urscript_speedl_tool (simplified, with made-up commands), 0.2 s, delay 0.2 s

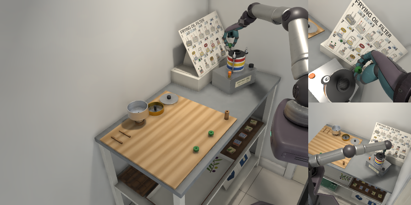R 398 655 1440, 0 100 0, -78 0 62, 20, tips 16 28 124, 24 62 125, 7 64 125, -10 40 66, -21 39 59. Base. Camera 1769, -5 59 81, 100 8 0

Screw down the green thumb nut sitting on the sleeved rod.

speedl(in_tool([0.000, -0.003, 0.005, 0.03, 0.00, 1.77]), a=5)
rq_move(249)
set_thumb([-0.001, 0.004, -0.005])
set_index([-0.001, -0.007, -0.006])
set_middle([0.002, -0.006, -0.001])
set_ring([0.000, 0.000, -0.009])
set_little([0.003, 0.000, -0.009])
set_base([0.000, 0.000, 0.00])
